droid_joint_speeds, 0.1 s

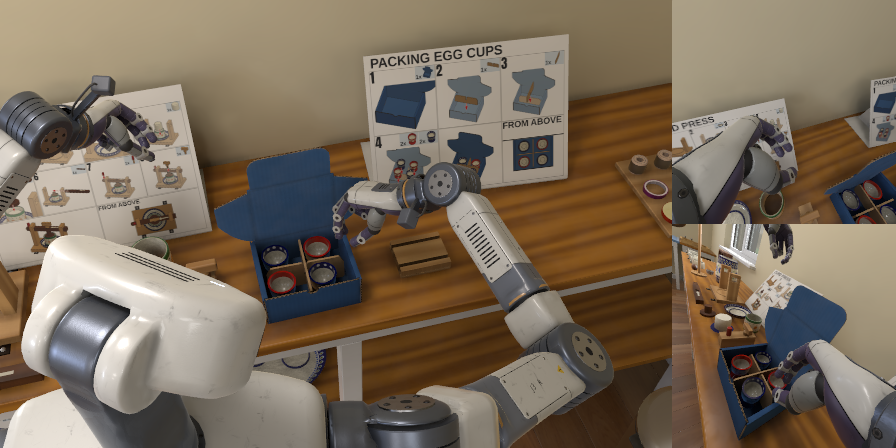R joints 42 46 -36 88 98 -64 -31, 582 -195 146, -6 39 -92, 60 75 28, 12, tips 15 33 124, 23 61 126, 6 60 125, -10 40 62, -22 40 55. L joints 70 38 -48 98 58 -76 68, 653 129 318, 10 -53 -84, -98 -18 0, 22, tips 15 -28 124, 24 -65 126, 6 -65 125, -10 -40 66, -22 -39 60. Torso joints 682. Base. Camera -213 -158 1065, 67 -1 -74, -6 -100 -3

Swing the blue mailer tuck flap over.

[0.15, -0.05, 0.17, -0.59, 0.32, -0.08, 0.67, 0.88, 0.000, 0.000, 0.000, 0.000, 0.000, 0.000, 0.000, 0.000, 0.000, 0.000, 0.001, 0.012, 0.000, 0.000, 0.000, 0.01, -0.37, -0.08, 0.07, -0.31, -0.03, 0.44, 0.77, 0.000, 0.000, 0.000, 0.000, 0.000, 0.000, 0.000, 0.000, 0.000, 0.000, 0.000, 0.000, 0.000, 0.000, 0.000, 0.000, 0.000, 0.000, 0.00]
